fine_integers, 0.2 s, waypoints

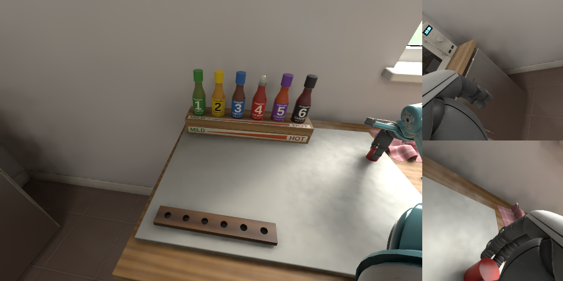R 248 -740 45, 2 -5 -100, 26 -96 6, 25, tips 15 26 125, 24 66 126, 6 66 126. L 402 398 323, 0 0 -100, -100 0 0, 96, tips 15 12 123, 21 -106 124, 4 -106 125. Base. Head -36 39. Camera 194 -50 446, 63 -45 -63, -58 -81 0
24787,-73993,4505,30608,4012,207,2506,1494,2582,12461,2381,6572,12551,625,6604,12574,40240,39791,32267,-22211,22214,-33,9600,1521,1197,12310,2118,-10567,12424,410,-10621,12529,0,0,0,-6198,6762

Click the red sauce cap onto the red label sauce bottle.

24785,-73998,4478,30612,4011,206,1006,1582,3733,12261,2283,6222,12453,621,6045,12403,40244,39781,32270,-22211,22214,-32,9600,1521,1197,12310,2118,-10567,12424,410,-10621,12529,-19,13,-1,-6198,6762
